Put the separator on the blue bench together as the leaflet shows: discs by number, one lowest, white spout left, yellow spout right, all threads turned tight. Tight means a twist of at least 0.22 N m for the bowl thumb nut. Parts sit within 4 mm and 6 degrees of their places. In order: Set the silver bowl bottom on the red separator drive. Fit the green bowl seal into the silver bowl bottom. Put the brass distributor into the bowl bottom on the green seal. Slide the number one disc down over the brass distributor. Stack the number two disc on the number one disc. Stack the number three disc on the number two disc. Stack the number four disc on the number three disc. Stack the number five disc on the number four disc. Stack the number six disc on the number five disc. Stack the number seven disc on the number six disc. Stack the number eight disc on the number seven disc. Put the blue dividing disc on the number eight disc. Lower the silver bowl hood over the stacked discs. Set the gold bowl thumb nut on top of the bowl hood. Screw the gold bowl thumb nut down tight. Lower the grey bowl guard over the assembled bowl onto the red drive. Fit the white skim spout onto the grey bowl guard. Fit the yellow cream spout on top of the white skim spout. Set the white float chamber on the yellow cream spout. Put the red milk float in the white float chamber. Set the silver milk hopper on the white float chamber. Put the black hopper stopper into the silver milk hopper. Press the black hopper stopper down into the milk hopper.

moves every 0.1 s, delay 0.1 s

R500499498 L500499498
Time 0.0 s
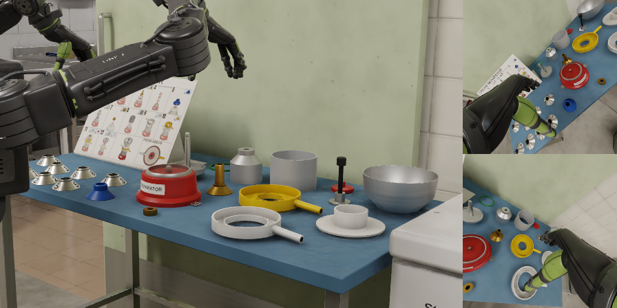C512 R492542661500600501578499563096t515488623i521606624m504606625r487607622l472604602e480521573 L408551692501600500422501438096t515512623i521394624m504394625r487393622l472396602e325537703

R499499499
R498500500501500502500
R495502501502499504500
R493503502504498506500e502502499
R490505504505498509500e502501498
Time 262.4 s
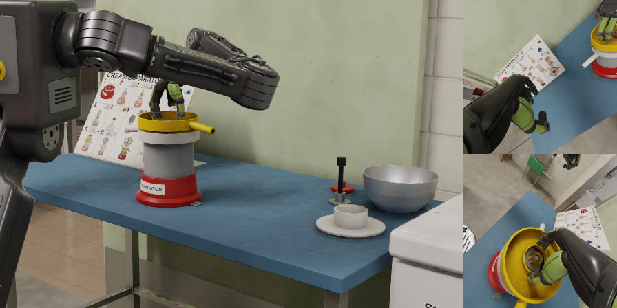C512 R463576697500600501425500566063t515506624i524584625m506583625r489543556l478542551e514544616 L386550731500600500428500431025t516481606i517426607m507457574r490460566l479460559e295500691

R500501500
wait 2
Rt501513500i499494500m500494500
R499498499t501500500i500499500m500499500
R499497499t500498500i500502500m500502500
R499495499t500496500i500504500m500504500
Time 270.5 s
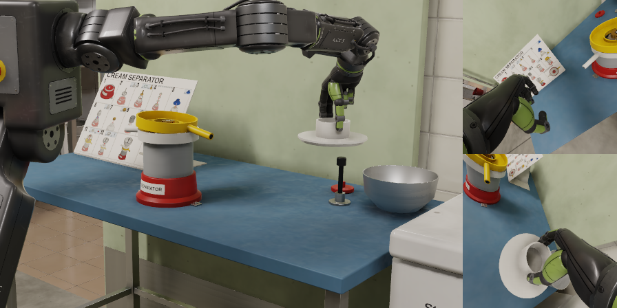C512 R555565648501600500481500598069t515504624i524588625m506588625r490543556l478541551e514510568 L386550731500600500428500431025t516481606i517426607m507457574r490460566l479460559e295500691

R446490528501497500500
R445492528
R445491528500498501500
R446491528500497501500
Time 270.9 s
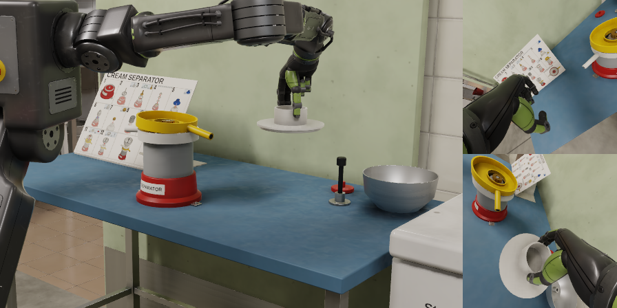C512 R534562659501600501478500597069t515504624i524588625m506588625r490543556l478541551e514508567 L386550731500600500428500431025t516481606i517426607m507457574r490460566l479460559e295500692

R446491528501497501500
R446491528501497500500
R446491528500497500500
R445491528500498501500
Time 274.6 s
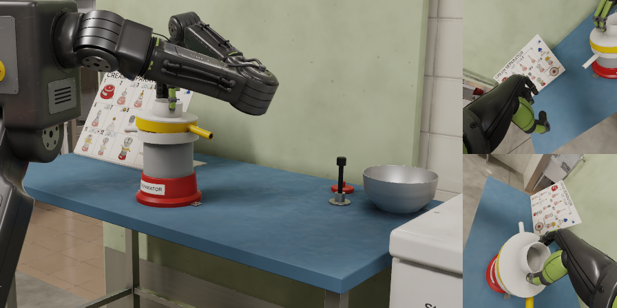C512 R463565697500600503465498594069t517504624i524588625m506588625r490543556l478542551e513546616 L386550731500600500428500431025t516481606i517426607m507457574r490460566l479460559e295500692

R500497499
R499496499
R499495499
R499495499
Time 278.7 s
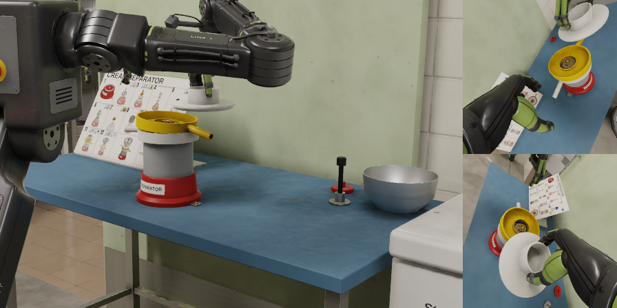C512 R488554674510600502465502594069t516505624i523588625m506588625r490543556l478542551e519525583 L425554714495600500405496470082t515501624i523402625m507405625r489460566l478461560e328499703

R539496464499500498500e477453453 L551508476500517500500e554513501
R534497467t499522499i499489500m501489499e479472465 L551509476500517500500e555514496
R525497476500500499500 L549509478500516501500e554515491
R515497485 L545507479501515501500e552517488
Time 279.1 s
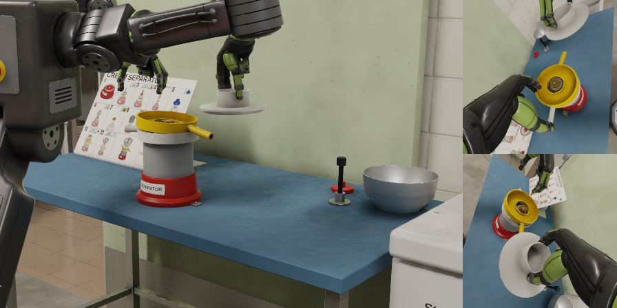C512 R505553659512599501465503593069t515505624i523588625m506588625r490543556l478542551e510504562 L448558704494600502400494496082t515502624i523405625m506405625r490460566l478461560e351504703

R506498492 L533511484501512500500e537523490
R501498496 L517518491500509499500e521526495
R499498499 L505518497500505499500
L500513499
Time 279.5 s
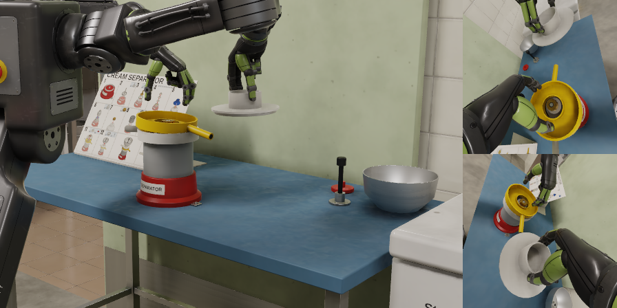C512 R510553654512599501465503593069t514504624i523588625m507588625r490543556l478542551e508502558 L464565698492600504401492515082t515502624i523405625m506404625r490460566l478461560e368513699

L498509500
L499504499
Rt502522499 L499501499
hold
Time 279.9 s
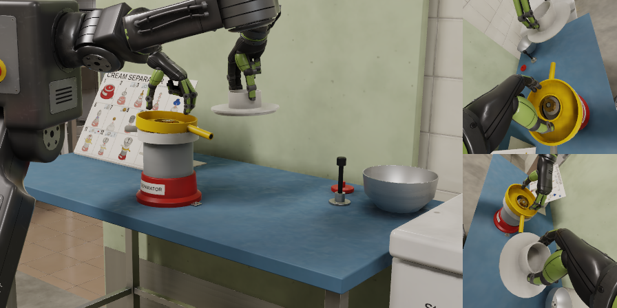C512 R510553655512599501465503593069t514504624i523588625m507588625r490543556l478542551e508501558 L464569698493600504402492516082t515502624i523405625m506404625r490460566l478461560e368516699

hold
hold
hold
hold
R497498499
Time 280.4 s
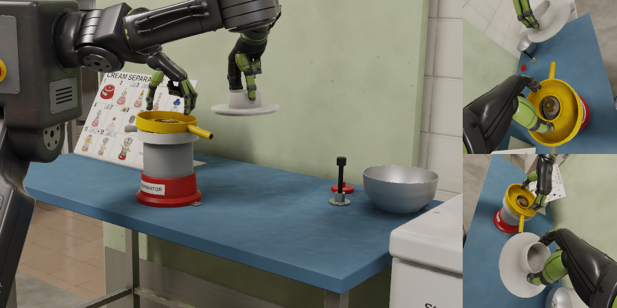C512 R510553655512599501465503593069t515504624i523588625m507588625r490543556l478542551e508501558 L464569698493600504402492516082t515502624i523405625m506404625r490460566l478461560e368516699

R497498500
hold
hold
L498503499
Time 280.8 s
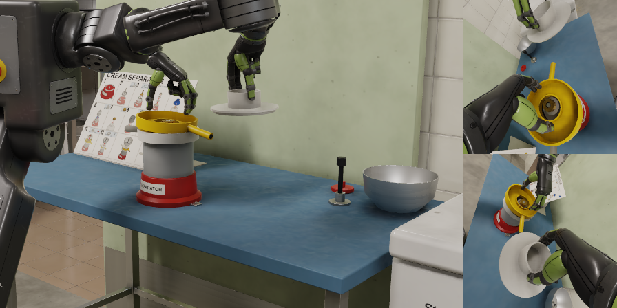C512 R510553655512599501465503593069t515504624i523588625m507588625r490543556l478542551e508501558 L464569698493600504402492516082t515502624i523405625m506404625r490460566l478461560e368516699

L498508499
L497513499
L497515499
Re500500500 L497513499e501514500
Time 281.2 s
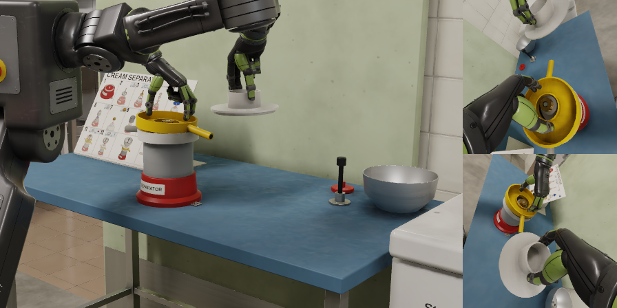C512 R510553655512599501465503593069t515504624i523588625m507588625r490543556l478542551e508501558 L464574698493600504402492516082t515502624i523405625m506404625r490460566l478461560e368518699

L497508499e502513500
Re500501500 L498504499e502508498
hold
hold
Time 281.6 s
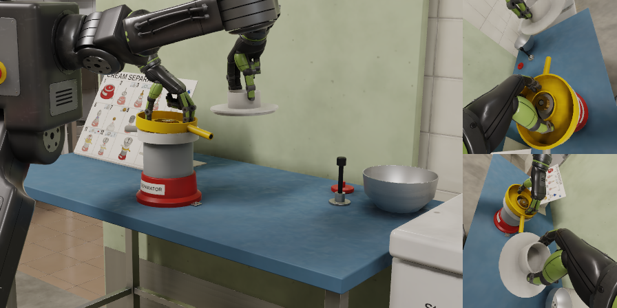C512 R510552655512599501465503593069t515504624i523588625m507588625r490543556l478542551e508502558 L463577697493600504402492516082t515502624i523405625m506404625r490460566l478461560e367523700

Lt500495500i500506500m500506500
hold
Lt500495500i500505500
Lt500496500i500505500m500505500
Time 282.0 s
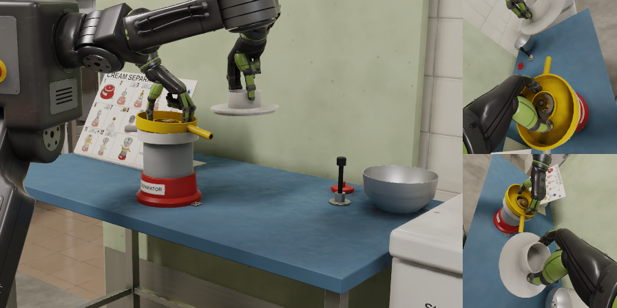C512 R510553655512599501465503593069t515504624i523588625m507588625r490543556l478542551e508502558 L463577697493600504402492516072t515497624i523410625m506409625r490460566l478461560e367523700

Lt500495500i500506500m500505500
Lt500501500i500505500m500505500
Li500505500m500505500
Li501500500m500505500
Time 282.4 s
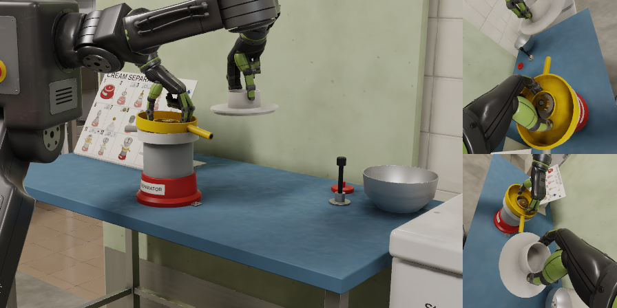C512 R510553655512599501465503593069t515504624i523588625m507588625r490543556l478542551e508502558 L463577697493600504402492516067t515496624i523415625m506414625r490460566l478461560e367523699

Li500499500m500505500
Lt500499500i500501500m500500501
Lt500489500i499506500m500503500r500500499l500500499
Lt500480500i499510500m500507499r500500497l501500497
Lt501475499i499512499m500511498
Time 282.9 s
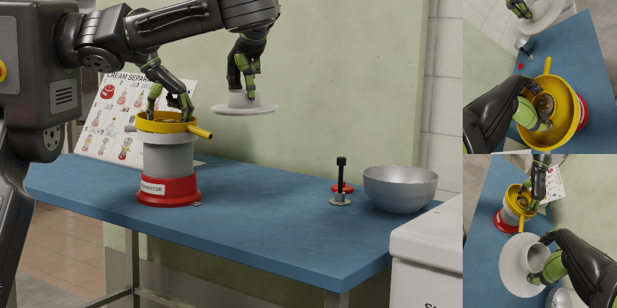C512 R510553655512599501465503593069t515504624i523588625m507588625r490543556l478542551e508502558 L463577697493600504402492516064t515496624i524417625m506416625r490460566l478461559e367523700

Lr500500497l501499497
Lt501476498i499513499m500513498r500500497
Ll500500498
Rt502522499m500489499 Lr500500497l500500498
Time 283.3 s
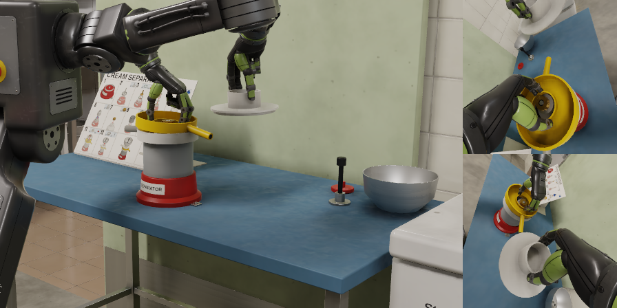C512 R510553655512599501465503593069t515504624i523588625m507588625r490543556l478542551e508502558 L463577697493600504402492516062t515495625i524418626m506417625r491460561l479460555e367523700

hold
L498496500500500498500t501475498r499500497l500499498
L498492500499501496500
L500491499498501495500r500499498l500499498
L501492498499500495500
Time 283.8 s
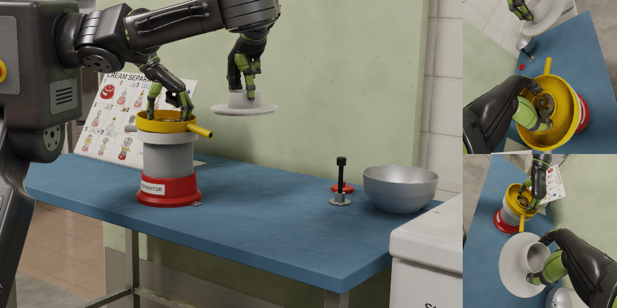C512 R510553655512599501465503593069t516504625i523588625m507588625r490543556l478542551e508502558 L463576698496600503402495517062t515495625i524418626m506417625r490460558l479459553e366523700

L501494498499500497500
Lr499499499l500499499
L499498499500500499500
L499498499
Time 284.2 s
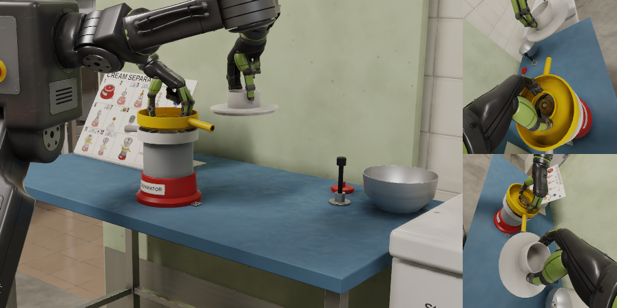C512 R510553655512599501465503593069t516504625i523588625m507588625r490543556l478542551e508502558 L464574697500600501402500517062t515495625i524418626m506417625r490459557l478458552e365524701

Lr500498499
hold
L499499499
L499503499499500500500
L498506499
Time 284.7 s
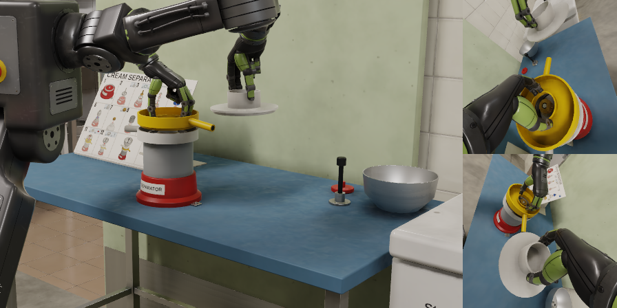C512 R510553655512599501465503593069t516504625i523588625m507588625r490543556l478542551e508502558 L464574697501600502401501517062t515495625i524418626m506417625r490457556l478458551e365524701

Rt500523499 L498507499499500499500
L499506499
L499503499
hold
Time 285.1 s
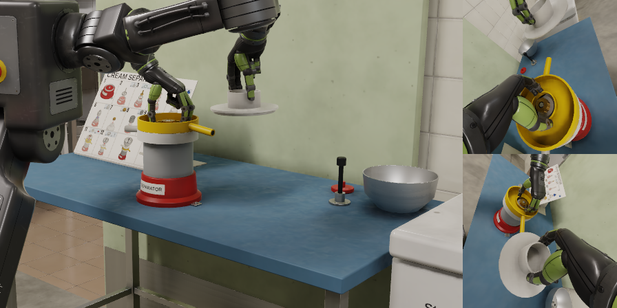C512 R510553655512599501465503593069t516504625i523588625m507588625r490543556l478542551e508502558 L464578697501600500401501517062t515495625i524418626m506417625r490457556l478458551e364527701

hold
L498499499t500487500i500506500m500506499
Lt501500500i500500501m500501500
Lt500502500i500498500m500498500
Lt500504500i500496500m500496500
Lt500506500i500489499m500489500r500501502l500501501
Lt500505500m500491500r500503503l501502505
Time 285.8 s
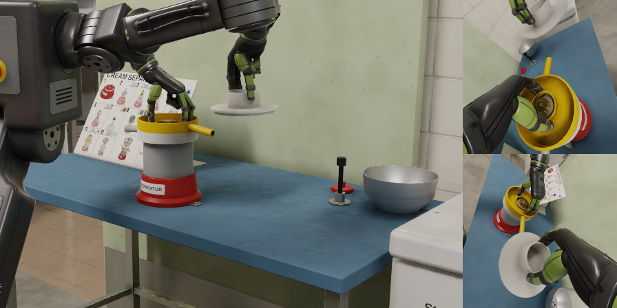C512 R510553655512599501465503593069t516504625i523588625m507588625r490543556l478542551e508502558 L464578697501600500402501517070t515499625i524414626m506414625r490457556l478458551e364527701

Lt499500500i500495500m500493500r500501505l500501503
Li500499500r500501503l501502505
Rt499522499 Lt500497500m500499500r500499504
Lr500499504l501501504
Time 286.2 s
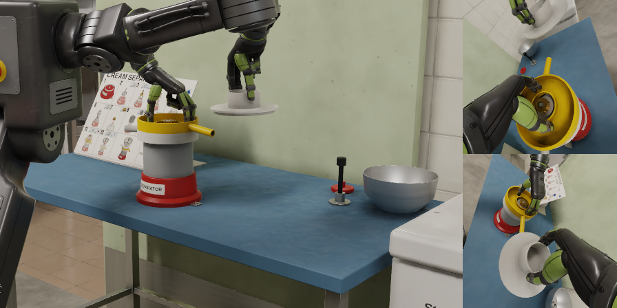C512 R510553655512599501465503593069t516504625i523588625m507588625r490543556l478542551e508502558 L464578697502600500401501517079t515501625i524407626m506405626r490459561l478460556e364527701

R498495500 L499495500m500501500l500500502
R497489501 L499488500r500500502l500500502
R489489507 L498477500r500501501
R476497518 L495467500r500501501
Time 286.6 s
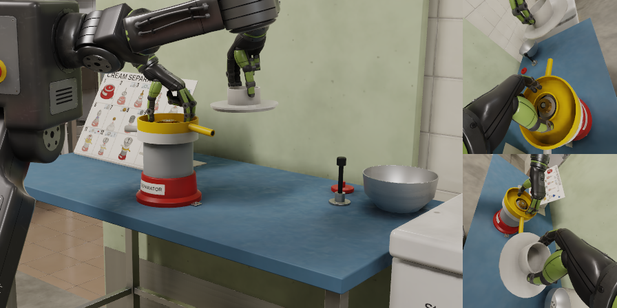C512 R509550655512599501465503594069t515504625i523588625m507588626r490543556l478542551e508502558 L464575697501600500401501517078t515499625i524406626m506406626r490458565l479461559e364526701

R466504529 L485465505500501500500r500501501
R459506535 L471472512
R456507538e514527528 L459476517500502501500e466487510
R455507539t502522499 L452476520
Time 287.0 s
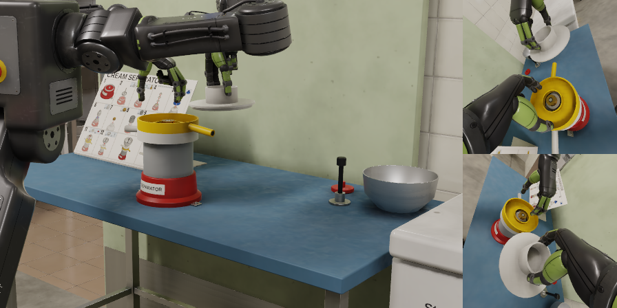C512 R495552668512599501464503593069t515504625i523588625m507588626r490543556l478542551e516512571 L456562701501600500402501518078t515499625i524406626m506406626r490459566l479461560e358520703

R445508546501500500500e489409562 L448473520500502500500
R426510560 L446472520500503500500
R409517572e477413615 L446472522
R400523576500492503500 L446473524500502501500
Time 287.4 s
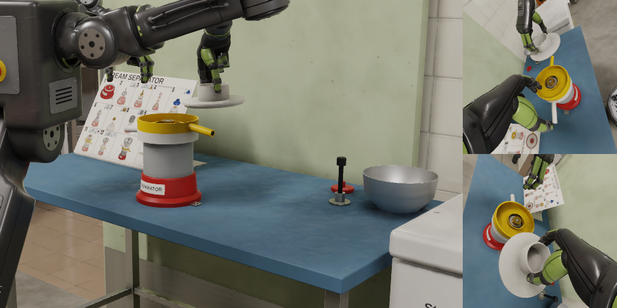C512 R490551676516599501472504596069t515504625i523588625m507588626r490543556l478542551e514497579 L434550710501600501402501521078t515499625i524406626m506406626r490460566l479461560e339516706

R404526568 L447473525499503501500e465491497
R427526544 L446473524499503500500e466491495
R471517513 L446473523500502500500e469492494
R500505497 L448471519500502501500e473492493
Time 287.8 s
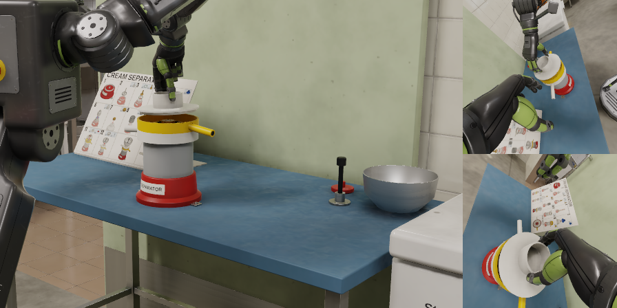C512 R462561698513599500464504593069t516504625i523588625m507588626r490543556l478542551e504478617 L410539722501600500403501524078t515499625i524406626m506406626r490460566l479461560e322512705

L452471516500502501500
L458476516500502501500
R500500501 L466485515500502501500
L481498510
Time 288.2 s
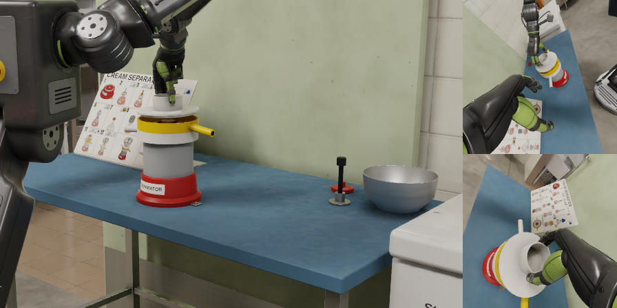C512 R463561696512599502465502593069t516504625i523588625m506588626r490543556l478542551e504478617 L390528729500600500404500527078t515499625i524406626m506406626r490460566l479461560e311510701

L493507504
L498506500
L499502498
hold
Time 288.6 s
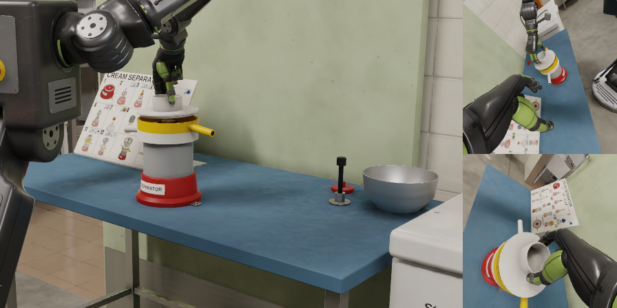C512 R463561697513599502465503593069t516504625i523588625m506588626r490543556l478542551e504479617 L386530731500600500404500528078t515499625i524406626m506406626r490460566l479461560e308511701

hold
L500499499
hold
R500499499t500522499
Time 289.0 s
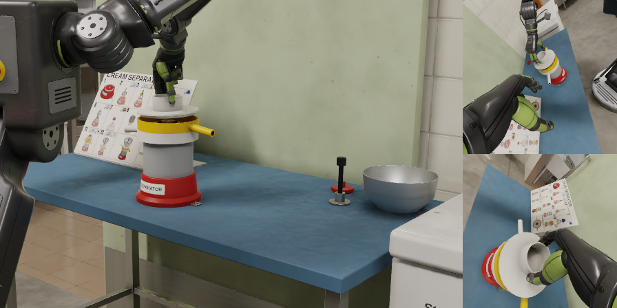C512 R463561697513599502465503593069t516504625i523588625m506588626r490543556l478542551e504479617 L386530731500600500404500528078t515499625i524406626m506406626r490460566l479461560e308511701

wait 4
R500499499
R501499498
hold
hold
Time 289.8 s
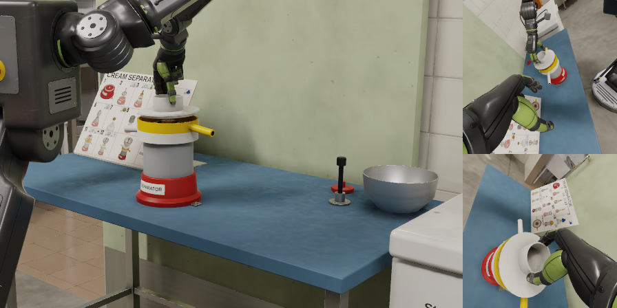C512 R463562696513599502465503593069t515504625i523588625m506588626r490543556l478542551e505479617 L386530731500600500404500528078t515499625i524406626m506406626r490460566l479461560e308511701

hold
R499500499500500502500
R499502500501500503500
R500505500501500503500
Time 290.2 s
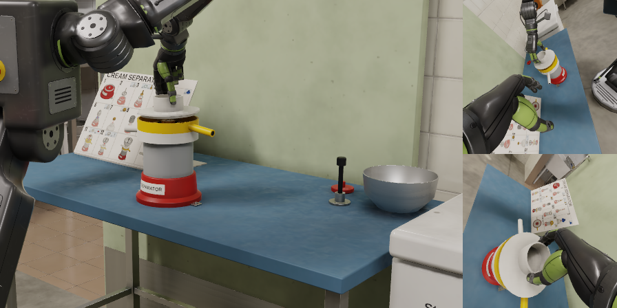C512 R463562696512599502464502593069t515504625i523588625m507588626r490543556l478542551e505479617 L386530731500600500404500528078t515499625i524406626m506406626r490460566l479461560e308511701

R499507499
R499507498
R499505498
R499502499
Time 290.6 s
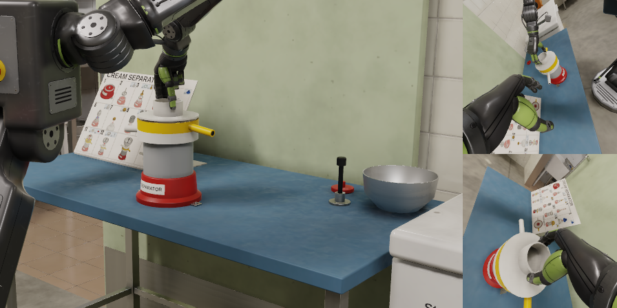C512 R463565696509600503464501593069t515504625i523588625m506588626r490543556l478542551e506481617 L386530731500600500404500528078t515499625i524406626m506406626r490460566l479461560e308511701

hold
hold
Rt500517499i499492500m500492499
R500498499t500506500i500497500m500497500
R500497499t500499500i500501500m500501500
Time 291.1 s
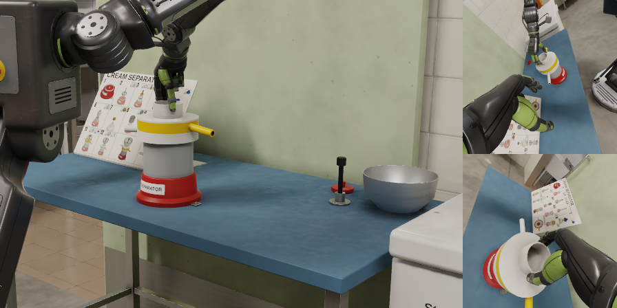C512 R463566696509600503464501593069t515504624i523588625m506588626r490543556l478542551e506482618 L386530731500600500404500528078t515499625i524406626m506406626r490460566l479461560e308511701

R500496499t500497500i500503500m500503500
R499494499t500496500i500505500m500505500
R499491499t500493500i500508500m500508500r500498504l501498502
R499482499t500495500i500506500r500499504l500499503
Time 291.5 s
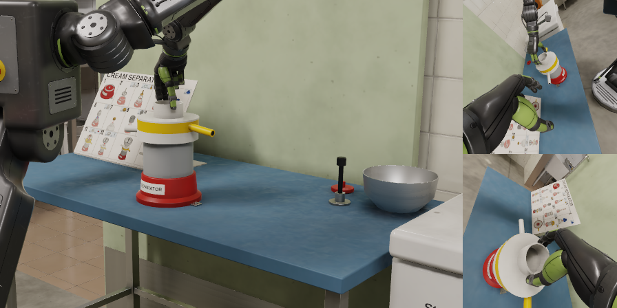C512 R463564696509600503464501593078t515500624i524593626m506593626r490543556l478542551e506481617 L386530731500600500404500528078t515499625i524406626m506406626r490460566l479461560e308511701

R499473499t500498500m500503500r500498507l500499504
R499468499r500500504l500499503
R500469499r500500503l501498504
R500477499r500500502
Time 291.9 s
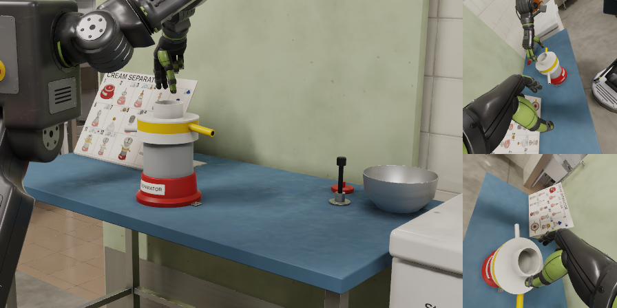C512 R463553696509600503464501593086t515496624i524598625m506597626r490541563l478540555e505478613 L386530731500600500404500528078t515499625i524406626m506406626r490460566l479461560e308511701

R500485500r500500502l501499503
Rr500500502
R499497499r500499501
Rr500499501l500501501
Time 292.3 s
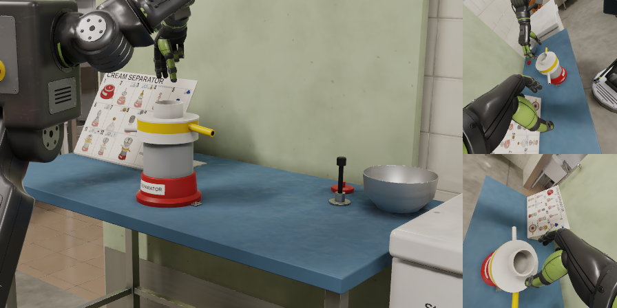C512 R463547697509600503464501593086t515496624i524598625m506597626r490541565l479538559e505477610 L386530731500600500404500528078t515499625i524406626m506406626r490460566l479461560e308511701

hold
B500499500
B501492501
B503479501
B506465502
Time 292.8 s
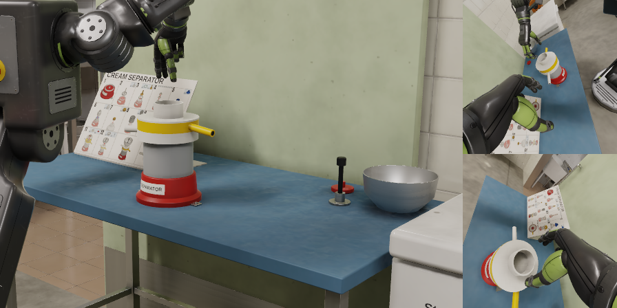C512 R463547696509600503464501593086t515496624i524598625m506597626r490540566l479539560e506477610 L387530731500600500404500528078t515499625i524406626m506406626r490460566l479461560e310511701

B507455503
B507451503
B507455502
B506464502
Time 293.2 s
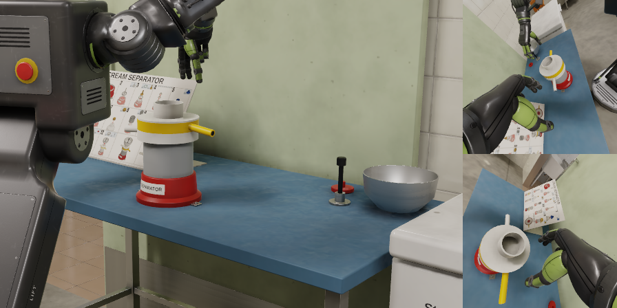C512 R482548695509600503464501593086t515496624i524598625m506597626r490540566l479539560e525477608 L405530728500600500404500527078t515499625i524406626m506406626r490460566l479461560e327511698

L491500500500500499500 B504477502
L490500501
hold
hold
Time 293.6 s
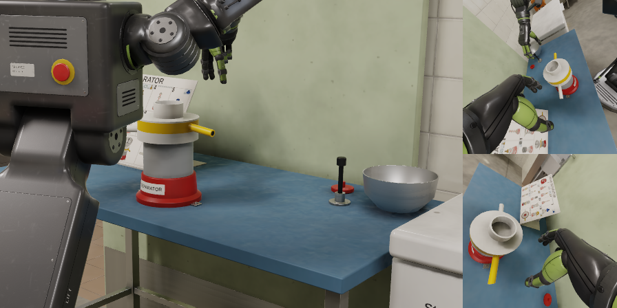C512 R493548694508600503463500593086t515496624i524598625m506597626r490540566l479539560e535476609 L416530727499600500404499527078t515499625i524406626m506406626r490460566l479461560e337511696

hold
hold
hold
R502500499
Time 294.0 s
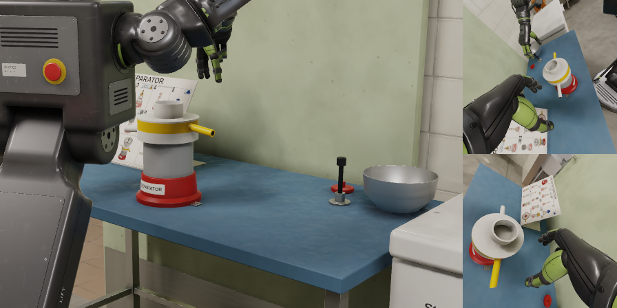C512 R491547694509600503463501593086t515496624i524598625m506597626r490540566l479539560e534477608 L414530727500600500404500526078t515499625i524406626m506406626r490460566l479461560e337511696

hold
hold
hold
hold
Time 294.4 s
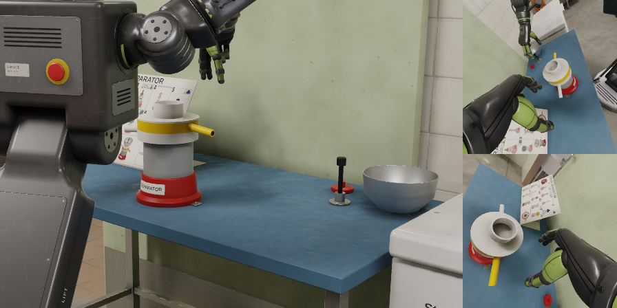C512 R492548694509600503463501593086t515496624i524598625m506597626r490540566l479539560e535477608 L415530727500600500404500527078t515499625i524406626m506406626r490460566l479461560e337511696

Rt500499500i499501500m499493499
Rt500496500i496504500m498474491
Rt500494499i493506499m499454472
Rt500494498i493506498m501458459
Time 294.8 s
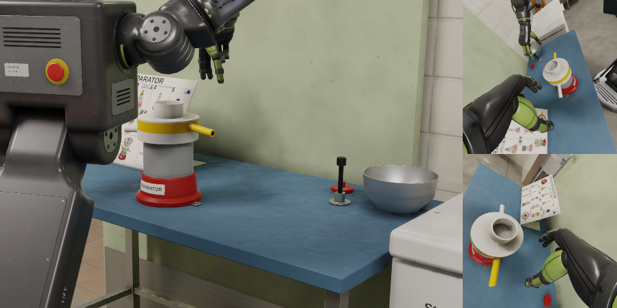C512 R492547694509600503463501593084t515494624i522600626m505586623r490540566l479539560e535477608 L414530727500600500404500526078t515499625i524406626m506406626r490460566l479461560e337511696

Rt500496499m503476461
hold
hold
Rm500500497
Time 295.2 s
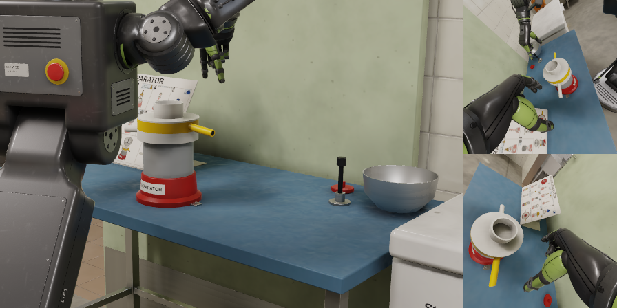C512 R492547694509600503463501593071t515488623i515605624m506544577r490540566l479539560e535477608 L414530727500600500404500526078t515499625i524406626m506406626r490460566l479461560e337511696

R500499499
R503498499500501500500
R512495500501504499500
R523492500503507499500
R534489500504511499500
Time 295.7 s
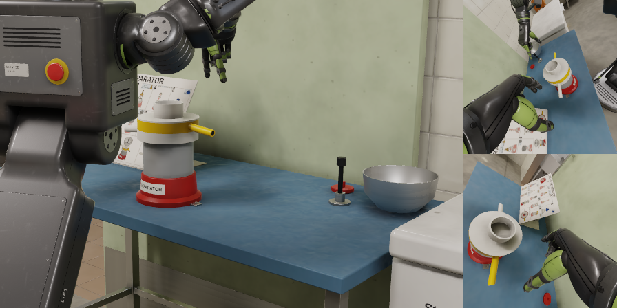C512 R494547694509600503466500594071t515488623i515604624m506544574r490540566l479539560e535477607 L414530727500600500404500526078t515499625i524406626m506406626r490460566l479461560e337511696

R545487498504515499500
R554486495505518498500
R562486491505521499500e512519470
R568487487506524500500
